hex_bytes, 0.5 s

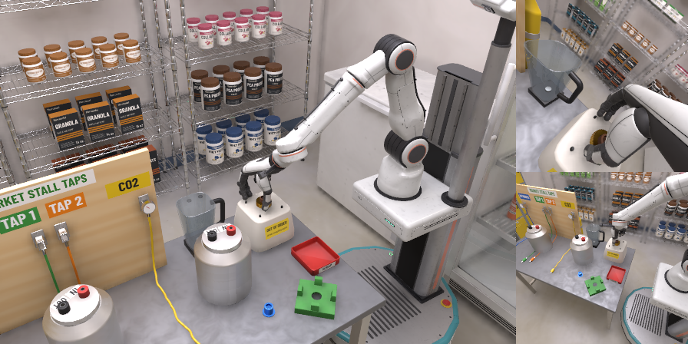R -11 965 1264, -1 100 0, -70 -1 71, 72, tips 27 18 177, 33 110 178, 9 112 178, -14 57 94, -30 55 84. Base. Camera 1120, 0 56 83, 100 0 0

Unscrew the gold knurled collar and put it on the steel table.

76874F7E9800800800AA180987E7EC7EE7737EA80077A7DE8008007CC7FE8167E2800800800
